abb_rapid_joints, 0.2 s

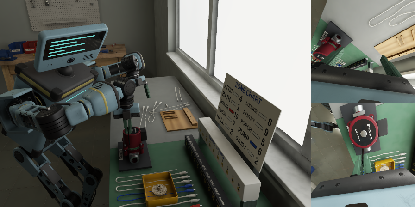R joints 131 28 -85 95 -80 98 -49, 516 -109 179, 0 0 -100, 88 47 0, 4. L joints 127 54 -73 130 91 -91 51, 446 191 199, 32 -15 -94, 42 91 0, 110. Torso joints 348. Base. Camera 997 -986 737, -33 85 -40, 94 35 -4
T_ROB_R: MoveAbsJ [131.4,27.5,-85.5,94.8,-79.9,98.4,-49.4], vmax, fine, tool0;
T_ROB_R: g_MoveTo 4.4;
T_ROB_L: MoveAbsJ [127.0,54.3,-73.1,129.5,90.6,-91.4,50.6], vmax, fine, tool0;
T_ROB_L: g_MoveTo 109.9;
Set_torso [348.3];
Set_base [0.0,0.0,0.0];

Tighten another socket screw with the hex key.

T_ROB_R: MoveAbsJ [130.7,28.1,-83.8,97.2,-80.1,99.5,-75.4], vmax, fine, tool0;
T_ROB_R: g_MoveTo 0.3;
T_ROB_L: MoveAbsJ [127.3,54.2,-73.0,129.5,90.9,-91.6,50.6], vmax, fine, tool0;
Set_torso [346.3];
Set_base [0.0,-0.1,0.0];
